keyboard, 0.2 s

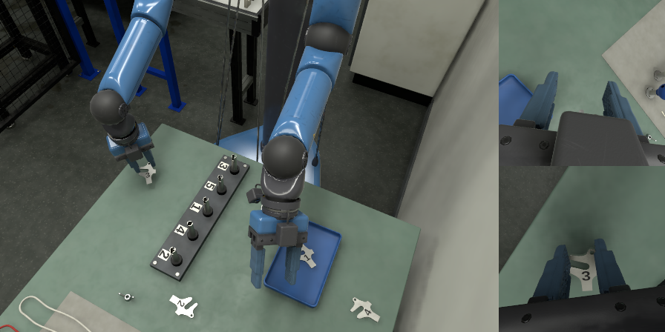R -273 831 595, 11 99 6, 92 -12 38, 31. L 47 699 246, -7 72 -69, -94 -28 -19, 57. Base. Camera 869, 0 82 58, 100 0 0

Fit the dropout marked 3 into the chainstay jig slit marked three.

R> d24 r9 w4 i5 e10 l7 x31
